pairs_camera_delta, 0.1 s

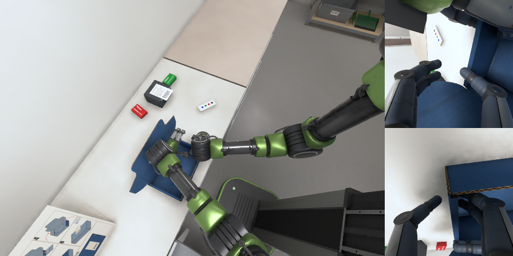R 13 101 906, -22 35 91, -43 80 -42, 27, tips 0 -21 145, 12 22 146, -12 23 146. L -59 38 858, 33 -48 81, -22 80 56, 32, tips 0 29 146, 12 -21 147, -12 -21 146. Base. Camera 903, -4 -42 -91

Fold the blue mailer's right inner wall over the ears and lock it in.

R: position x=+1 y=+0 z=-3 grip=+2 thumb thumb_x=+0 thumb_y=-2 thumb_z=+0 index index_x=+0 index_y=+0 index_z=+0 middle middle_x=+0 middle_y=+0 middle_z=+0 | L: position x=+4 y=-6 z=-14 rotation rx=-0.4 ry=+0.2 rz=+0.0 grip=+25 thumb thumb_x=+0 thumb_y=+25 thumb_z=+1 index index_x=+0 index_y=-1 index_z=+0 middle middle_x=+0 middle_y=+0 middle_z=+1 | base forward=+0 left=+0 turn_left=+0.0
